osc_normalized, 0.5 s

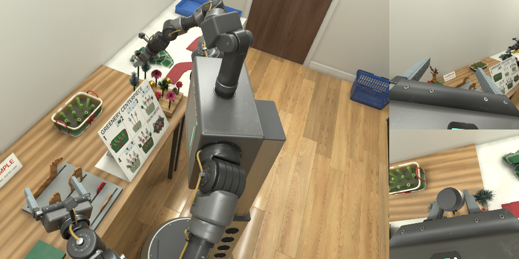R 347 -716 240, 53 -22 -82, -39 -92 0, 45. L 512 245 514, 57 -82 -7, -79 -53 -30, 110. Base. Camera 262 736 1295, -13 -68 -72, -99 5 14

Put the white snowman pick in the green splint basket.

[0.612, 0.207, 0.195, -0.012, -0.010, 0.000, 0.28, 0.000, 0.000, 0.000, 0.000, 0.000, 0.000, -1.00, 0.000, 0.000, 0.000]
